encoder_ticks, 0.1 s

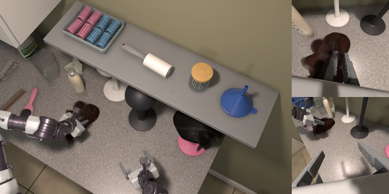R joints 128 58 -109 134 -37 4 117, 473 -92 222, 41 67 -62, 85 -53 0, 104. L joints 122 48 -117 130 -65 -23 148, 548 232 116, 63 -5 -77, -28 -94 -17, 15. Torso joints 696. Camera 242 -297 1473, 37 22 -90, 50 -87 -1
3506,2711,803,3570,1631,2088,3381,104,3438,2596,722,3527,1313,1785,3732,15,696

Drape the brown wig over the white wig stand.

3505,2710,803,3569,1631,2088,3381,104,3486,2682,762,3499,1328,1884,3648,9,696
